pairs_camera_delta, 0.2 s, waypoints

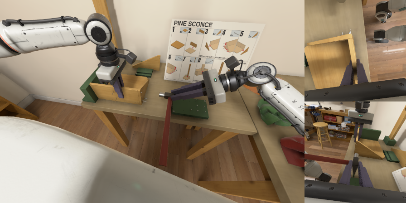R 93 -28 430, -86 20 48, 16 -78 61, 21. L -142 -35 480, 0 61 79, -18 78 -60, 10. Base. Head 20 52. Camera 414, 0 -62 -79

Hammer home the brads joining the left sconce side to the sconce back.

R: position x=-74 y=-11 z=-2 rotation rx=-0.4 ry=-0.2 rz=+0.1 grip=-21 | L: position x=-2 y=+1 z=+1 rotation rx=+0.0 ry=+0.0 rz=+0.1 grip=-10 | head pan=-0.1 tilt=+0.0
